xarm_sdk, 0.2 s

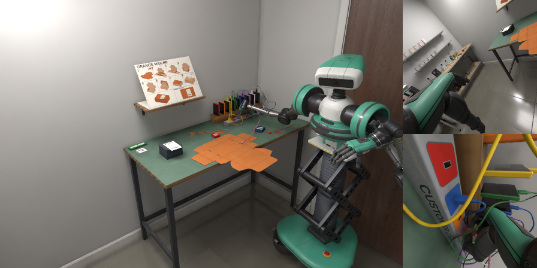R 20 -853 900, -77 -14 -63, 17 -98 0, 4, tips 17 34 106, 19 60 108, 6 45 63, -10 43 56, -22 42 51. L 370 341 1129, 24 -13 -96, -84 46 -27, 96, tips 15 12 123, 21 -106 124, 4 -106 125, -13 -107 122, -28 -104 102. Base. Camera 1346 1013 1763, -39 -82 -42, -89 45 -4
right.set_servo_cartesian([19.8, -852.9, 899.6, 179.8, 51.3, 9.8])
right.set_gripper_position(33)
right.move_thumb(17.4, 33.8, 106.2)
right.move_index(19.1, 60.5, 107.8)
right.move_middle(6.2, 44.7, 62.8)
right.move_ring(-10.0, 43.3, 55.9)
right.move_little(-21.9, 41.7, 50.9)
left.set_servo_cartesian([369.7, 341.1, 1129.0, -164.3, -0.1, -118.7])
left.set_gripper_position(850)
left.move_thumb(15.1, 12.0, 123.1)
left.move_index(21.1, -105.7, 124.2)
left.move_middle(4.0, -106.2, 125.3)
left.move_ring(-12.5, -106.9, 121.5)
left.move_little(-28.1, -104.4, 102.2)
base.move(0.0, 0.0, 0.0)

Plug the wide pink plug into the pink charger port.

right.set_servo_cartesian([21.3, -851.0, 899.4, 179.8, 51.4, 9.9])
right.set_gripper_position(0)
right.move_thumb(18.4, 38.9, 104.2)
right.move_index(19.4, 55.5, 105.8)
right.move_middle(6.1, 44.7, 63.2)
right.move_ring(-10.1, 43.1, 55.5)
right.move_little(-21.4, 41.6, 51.2)
left.set_servo_cartesian([369.9, 341.4, 1128.8, -164.3, -0.2, -118.7])
base.move(-0.1, -0.2, 0.0)
